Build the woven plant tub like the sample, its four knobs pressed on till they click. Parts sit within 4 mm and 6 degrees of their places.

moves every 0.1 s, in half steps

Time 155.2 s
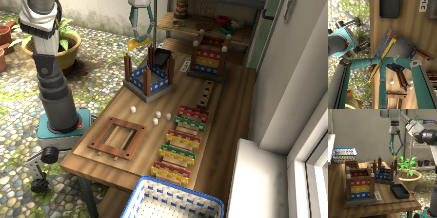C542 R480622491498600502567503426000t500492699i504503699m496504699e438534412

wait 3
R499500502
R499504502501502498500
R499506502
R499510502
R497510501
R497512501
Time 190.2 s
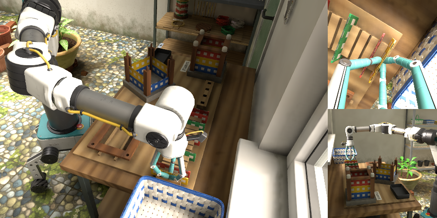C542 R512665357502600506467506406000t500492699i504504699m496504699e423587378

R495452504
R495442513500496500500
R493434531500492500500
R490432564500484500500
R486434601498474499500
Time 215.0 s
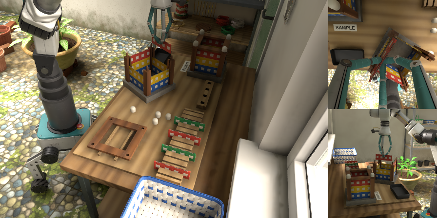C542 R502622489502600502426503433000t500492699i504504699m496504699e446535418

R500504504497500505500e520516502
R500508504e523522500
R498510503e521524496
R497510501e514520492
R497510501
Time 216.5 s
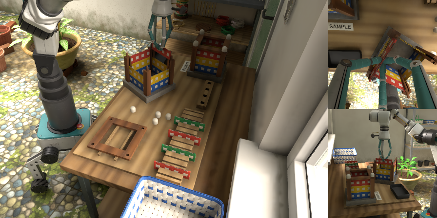C542 R502629489500600501426501433000t500492699i505504699m495504699e450540418

hold
R499502502
hold
hold
R497520501
R497542501
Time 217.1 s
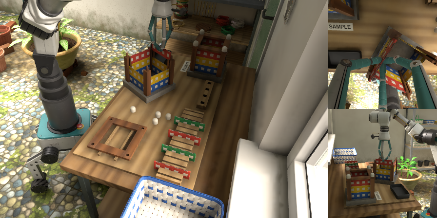C542 R503631490500600501426501433000t500492699i505504699m495504699e451540418

R497552501
R498544503
R496528502
Rt499516495i488488494
Rt499516495
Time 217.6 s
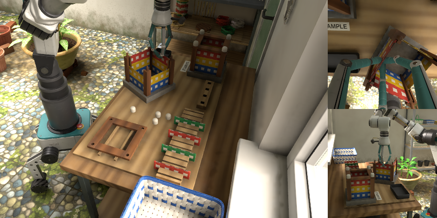C542 R502639490500600501426501433000t500492699i505504699m495504699e453542418

Rt499516494
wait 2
Rt499508497i494494497m507493497
Rt500500501i500499500m500499500
Rt500499500i501500500m499500500
Rt500499500i501501500m499501500
Rt500499499i502501500m498501500
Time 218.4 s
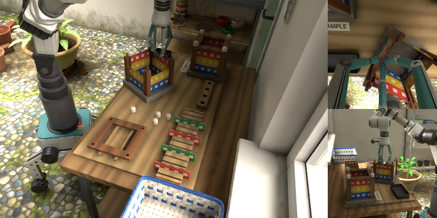C542 R502639490500600501426501433005t500490700i506505699m494505699e453542418

Rt500498500i503501500m497501500
Rt500496500i505502500m495502500
Rt500497500i504501500
Rt500499499
Rm499500500
R499490502t500501500
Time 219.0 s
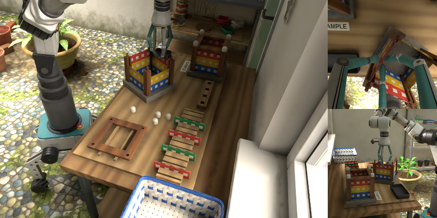C542 R502639490500600501426501433013t500487699i511506699m489507700e453542418

R499476502
R498458499
R499442495e486494492
R503436472498496499500e481502477
R511444439498490499500
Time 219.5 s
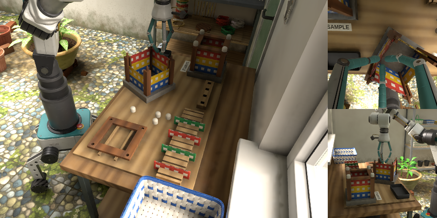C542 R503632488500600501426501432013t500487700i511506699m489507700e450541417

R523462399500484500500
R530488369500480500500
R535516348499476502500
R536538342497476501500
R535552339497474501500
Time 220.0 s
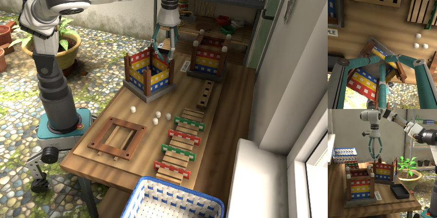C542 R509630464500600501436501423013t500487700i511506699m489507700e443549403

R534558341498474499500e471582431
R534560341498474499500
R534560341498476499500
R534562341497476498500
R534560341497476498500
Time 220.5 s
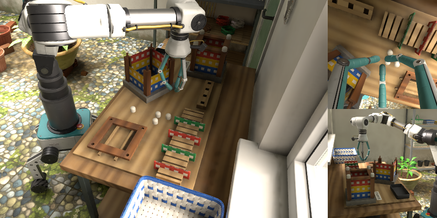C542 R517642432500600501450501413013t500487700i511506699m489507700e437564391

R534560346498476499500
R533556352498476499500
R529550366498478499500
R522542385497482498500
R517534417497486498500
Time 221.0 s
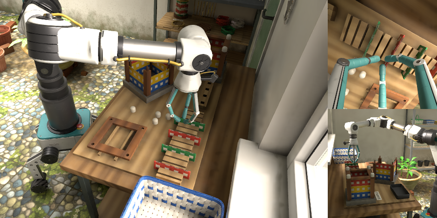C542 R524653404500600501464501407013t500487700i511506699m489507700e436572387

R508528451e510522499
R502520480
hold
R497502501
hold
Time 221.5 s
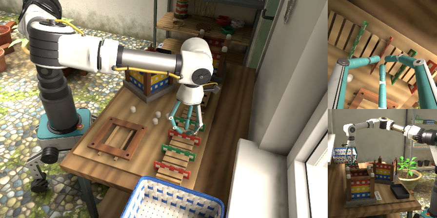C542 R525658397500600500467500405013t500487700i511506699m489507700e436574386

hold
R496512502507500497500
R496528502512500496500
R496540502
R497542501508502498500
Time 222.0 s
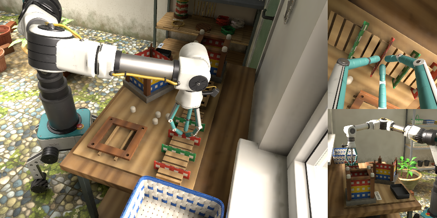C542 R525661398502600504467505406013t500487700i511506699m489507700e435577385

R496530502
hold
hold
hold
hold
Rt500505500i496498500m504497500
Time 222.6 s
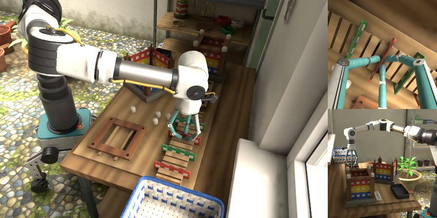C542 R525666398502600506467506406013t500487700i511506699m489507700e435578385

hold
Rt500505500m504497500
Rt500500499i496497500m505497500
Ri500499500
Ri501500500m506496499
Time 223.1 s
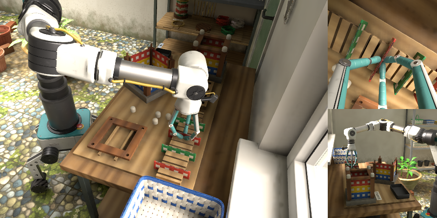C542 R525666398502600506467506406005t500489700i507504700m494504700e435578385

Rt500507498i495497498m506496497
Rt500512497i488493495m511493494
Rt500516494i482490492m516490491
hold
R497490501t500514495i485490493m516489492
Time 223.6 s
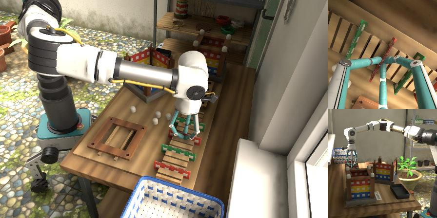C542 R525666398502600506467506406000t500492699i505504699m497504699e435578385

R497478501i485490493m514489493
R497464501
R496452502
R491446511
R481444528500504500500
